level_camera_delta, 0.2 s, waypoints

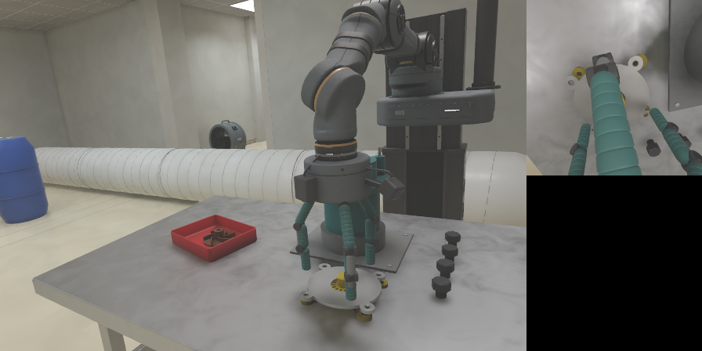R 104 305 524, 1 100 0, 2 0 100, 114. Camera 1104, -2 23 97, 100 9 0

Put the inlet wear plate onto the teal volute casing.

R498514497500495500514
